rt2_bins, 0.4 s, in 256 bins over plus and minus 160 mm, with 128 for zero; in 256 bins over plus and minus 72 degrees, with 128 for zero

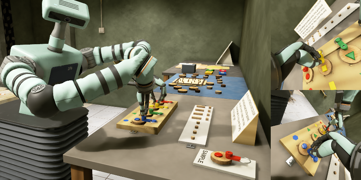R 599 -126 859, 0 0 -100, -15 99 0, 4, tips 13 31 104, 20 47 105, 6 48 105. L 598 43 858, 0 -1 -100, -98 -22 1, 4, tips 13 -31 104, 20 -47 105, 6 -48 105. Base. Camera 852 -848 1118, -36 91 -23, 93 37 1

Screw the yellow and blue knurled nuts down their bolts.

0 129 128 125 128 127 180 241 128 128 128 128 128 128 128 128 128 129 128 125 128 127 178 241 128 128 128 128 128 128 128 128 128 128 128 128
